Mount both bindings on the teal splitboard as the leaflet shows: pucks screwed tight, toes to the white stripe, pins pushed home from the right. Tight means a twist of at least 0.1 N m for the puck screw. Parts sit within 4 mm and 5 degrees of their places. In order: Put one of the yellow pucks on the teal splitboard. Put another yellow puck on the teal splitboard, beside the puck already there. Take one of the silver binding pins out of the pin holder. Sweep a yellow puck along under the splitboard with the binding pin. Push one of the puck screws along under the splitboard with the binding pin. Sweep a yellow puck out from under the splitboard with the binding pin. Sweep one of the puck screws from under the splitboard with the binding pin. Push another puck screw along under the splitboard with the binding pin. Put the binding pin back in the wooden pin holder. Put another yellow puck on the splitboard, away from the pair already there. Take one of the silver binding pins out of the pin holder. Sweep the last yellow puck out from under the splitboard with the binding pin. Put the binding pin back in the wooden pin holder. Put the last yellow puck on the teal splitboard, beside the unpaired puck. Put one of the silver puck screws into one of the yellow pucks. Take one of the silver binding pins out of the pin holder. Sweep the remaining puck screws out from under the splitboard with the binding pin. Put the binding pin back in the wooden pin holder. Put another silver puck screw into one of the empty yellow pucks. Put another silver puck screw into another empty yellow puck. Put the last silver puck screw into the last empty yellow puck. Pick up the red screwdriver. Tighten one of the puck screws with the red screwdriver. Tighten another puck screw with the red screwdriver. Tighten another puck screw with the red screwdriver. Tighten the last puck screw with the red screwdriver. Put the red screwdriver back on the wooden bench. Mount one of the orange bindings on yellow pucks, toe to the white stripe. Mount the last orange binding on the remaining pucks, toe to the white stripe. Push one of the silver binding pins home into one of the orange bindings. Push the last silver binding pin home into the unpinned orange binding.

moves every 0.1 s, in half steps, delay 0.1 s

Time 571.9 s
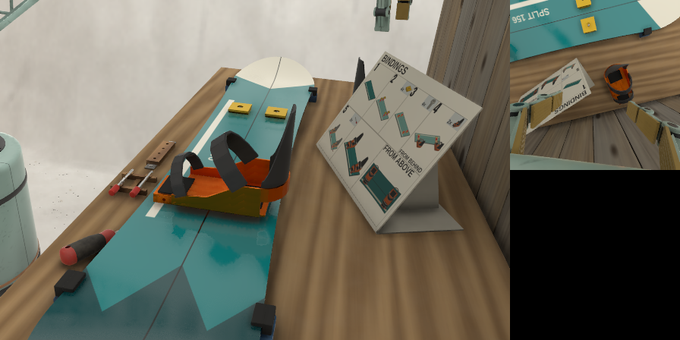C527 R588544561511599500547495588156e468466521

R536546599497436495500
R537560593497440495500
R533582580497454495500
R533600558499468496500
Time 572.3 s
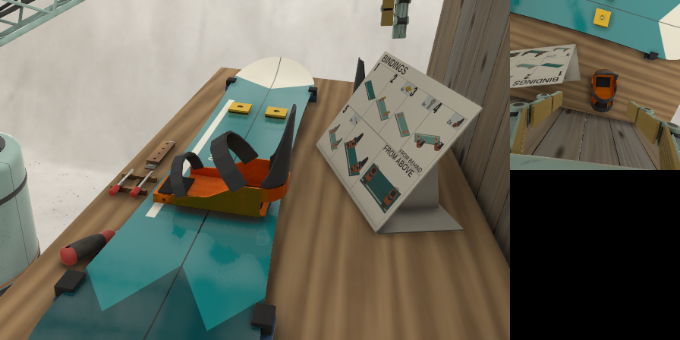C527 R594553582512599501501499600156e478488534

R529614535501484496500
R524616516503494496500
R517602507
R514578502
